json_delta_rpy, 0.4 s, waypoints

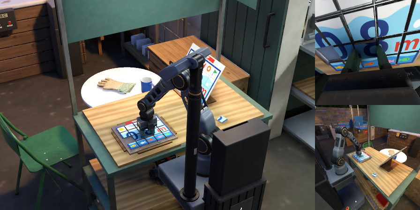R 409 136 53, 0 0 -100, -2 -100 0, 45. Base. Camera -1122 898 1419, 72 -39 -57, -48 -88 -1

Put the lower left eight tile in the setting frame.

{"arm": {"position": {"x": 0.1, "y": 0.0, "z": 0.1}, "grip": 0.66}, "base": {"forward": 0.1, "left": 0.0, "turn_left": 0.0}}
